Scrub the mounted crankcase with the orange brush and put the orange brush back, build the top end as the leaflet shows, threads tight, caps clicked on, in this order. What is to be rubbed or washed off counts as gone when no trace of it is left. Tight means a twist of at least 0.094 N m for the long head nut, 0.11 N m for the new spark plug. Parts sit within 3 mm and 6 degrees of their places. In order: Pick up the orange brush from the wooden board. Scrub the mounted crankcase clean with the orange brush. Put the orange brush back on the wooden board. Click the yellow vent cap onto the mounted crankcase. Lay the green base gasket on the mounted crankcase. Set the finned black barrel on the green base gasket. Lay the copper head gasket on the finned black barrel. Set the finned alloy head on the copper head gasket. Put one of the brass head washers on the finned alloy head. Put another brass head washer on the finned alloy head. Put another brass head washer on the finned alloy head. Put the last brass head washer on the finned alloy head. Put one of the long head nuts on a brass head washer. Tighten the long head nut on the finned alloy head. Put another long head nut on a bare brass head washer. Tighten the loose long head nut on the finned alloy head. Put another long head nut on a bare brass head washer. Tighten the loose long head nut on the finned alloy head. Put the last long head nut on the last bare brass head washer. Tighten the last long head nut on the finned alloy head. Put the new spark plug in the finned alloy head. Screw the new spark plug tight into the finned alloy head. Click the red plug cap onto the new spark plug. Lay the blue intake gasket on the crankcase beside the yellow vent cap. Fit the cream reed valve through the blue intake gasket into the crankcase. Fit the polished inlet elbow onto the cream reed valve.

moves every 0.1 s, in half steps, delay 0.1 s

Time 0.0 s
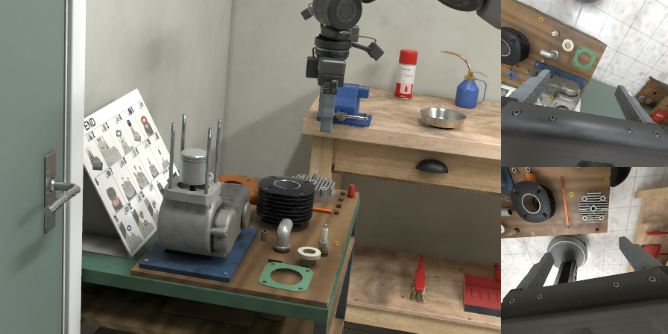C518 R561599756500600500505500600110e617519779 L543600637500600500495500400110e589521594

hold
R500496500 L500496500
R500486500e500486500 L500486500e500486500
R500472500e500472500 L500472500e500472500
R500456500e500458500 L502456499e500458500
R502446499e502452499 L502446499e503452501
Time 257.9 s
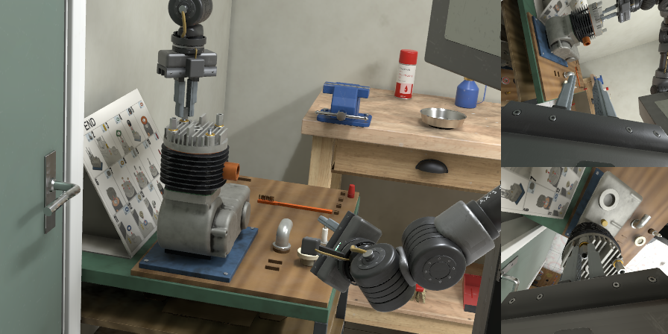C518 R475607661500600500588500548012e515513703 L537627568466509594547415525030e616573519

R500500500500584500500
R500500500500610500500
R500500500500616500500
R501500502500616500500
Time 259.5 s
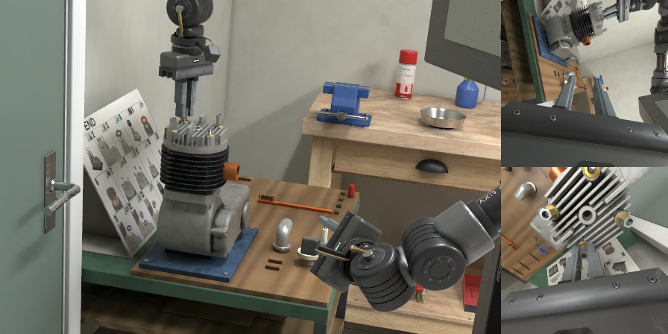C518 R475607661500600500423500436012e514519705 L537627568466509594547415525030e616573519

R500500500500616500500
R500500500500616500500e500502500
R500500500500618500500e501494497
R500500500500618500500
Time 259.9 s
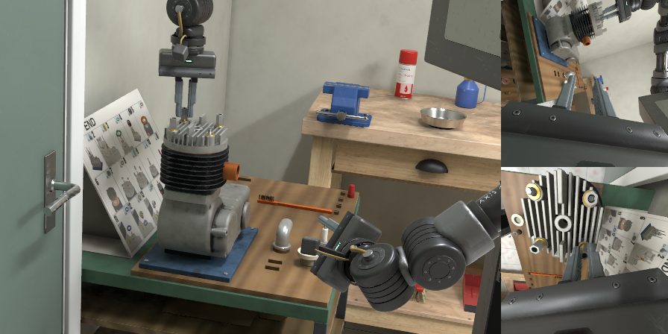C518 R475607662500600500400500508012e514520705 L537627568466509594547415525030e616573519

R500500500500616500500e500498500
R500500500500616500500e500500500
R500500500500614500500e500500496
R500500500500616500500e500502500
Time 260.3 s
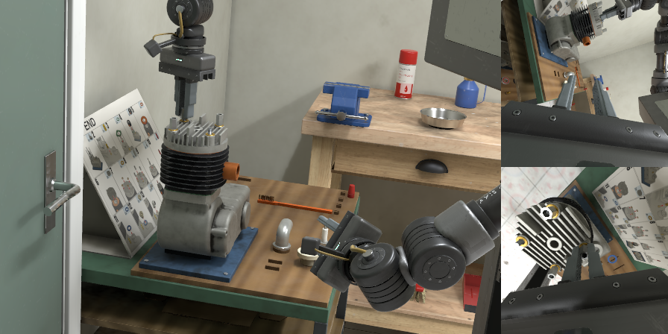C518 R475607661500600500434500575012e513520705 L537627568466509594547415525030e616573519

R500500500500616500500e500500500
R500500500500616500500
R500500500500610500500
R500500500500574500500
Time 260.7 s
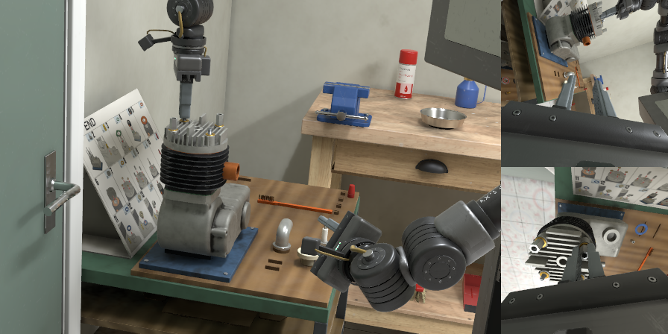C518 R475607661500600500496500600012e513520706 L537627568466509594547415525030e616573519

R500500500500534500500
hold
hold
R500500500500500500510
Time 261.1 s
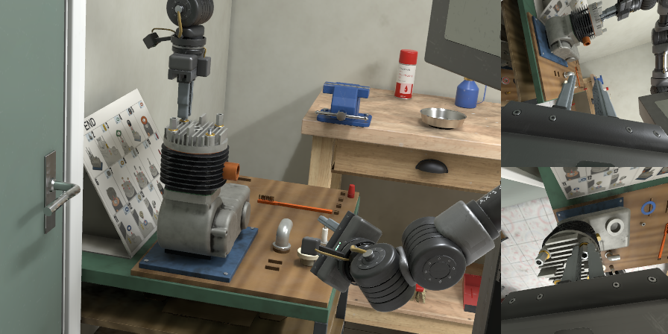C518 R475607661500600500519500598012e513523706 L537627568466509594547415525030e616573519

hold
hold
hold
R500500500500492500500
R500500500500454500500
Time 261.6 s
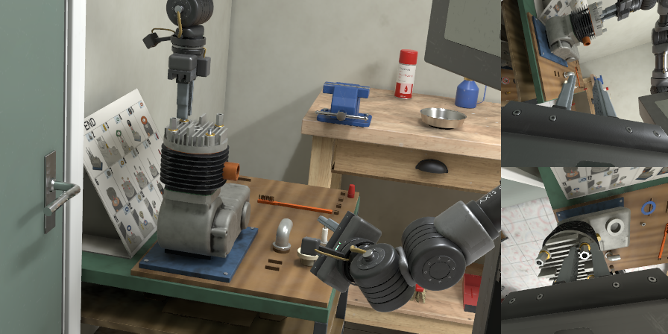C518 R475608661500600500519500598022e513523706 L537627568466509594547415525030e616573519

R500500500500412500500e503476497
R500500500500388500500
R503498501500382500500
R500498500500380500500
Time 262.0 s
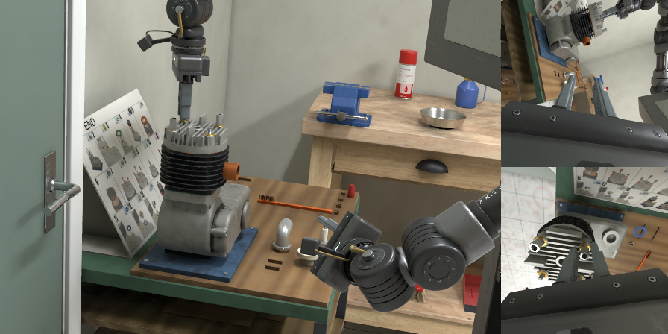C518 R475608661500600500473500596022e514519705 L537627568466509594547415525030e616573519

R500500500500380500500
R500500500500380500500
R501500502500380500500
R501498502500380500500e501494497
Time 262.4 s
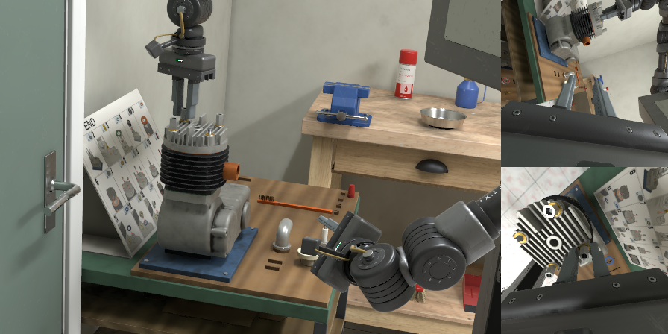C518 R475608661500600500407500538022e515514704 L537627568466509594547415525030e616573519

R501498502500380500500e499504503
R500500500500378500500
R500500500500380500500e500498496
R500500500500380500500e500500500
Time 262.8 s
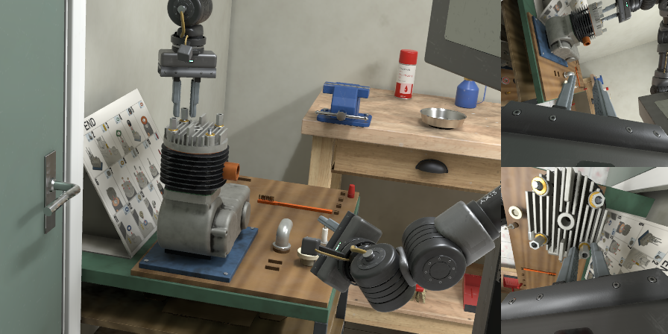C518 R475607662500600500409500459022e515514703 L537627568466509594547415525030e616573519

R500500500500380500500e499504503
R501500502500380500500e500500500
R501500502500380500500e500500500
R500500500500380500500e500502500
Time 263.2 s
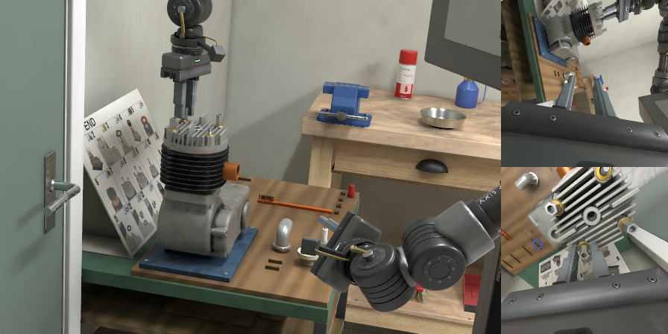C518 R475607662500600500466500406022e515515704 L537627568466509594547415525030e616573519

R500500500500380500500
R500500500500380500500e500500500
R500498500500380500500e500502504
R500500500500380500500e498506507
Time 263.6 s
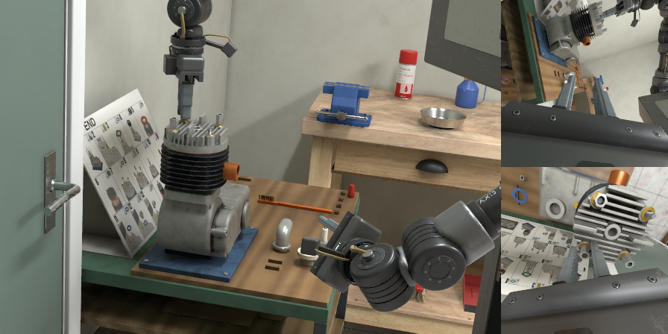C518 R475607661500600500544500410022e515515704 L537627568466509594547415525030e616573519

R500500500500378500500
R501500502500380500500e501496502
R500498500500380500500e500500500
R500500500500380500500e499504503
